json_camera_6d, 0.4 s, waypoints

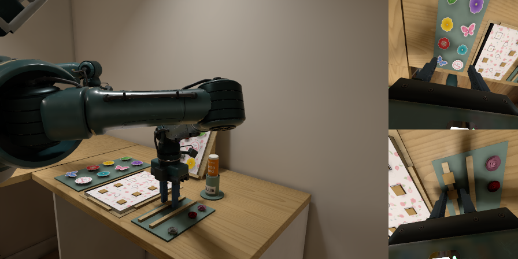R -73 210 844, -1 97 23, 77 16 -61, 33. L -367 -8 1046, -1 97 23, 77 16 -61, 72. Base. Camera 419, 2 -97 -23
{"right": {"position": [-0.073, 0.210, 0.844], "rotation": [0.632, -0.173, 0.755, 0.775, 0.159, -0.612], "gripper": 0.033}, "left": {"position": [-0.367, -0.008, 1.046], "rotation": [0.633, -0.168, 0.756, 0.774, 0.156, -0.614], "gripper": 0.072}, "base": [0.000, 0.000, 0.000]}

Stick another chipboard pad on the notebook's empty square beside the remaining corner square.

{"right": {"position": [-0.073, 0.210, 0.844], "rotation": [0.632, -0.174, 0.755, 0.775, 0.160, -0.612], "gripper": 0.020}, "left": {"position": [-0.368, -0.009, 1.046], "rotation": [0.633, -0.168, 0.756, 0.774, 0.156, -0.614], "gripper": 0.072}, "base": [0.000, 0.000, 0.000]}
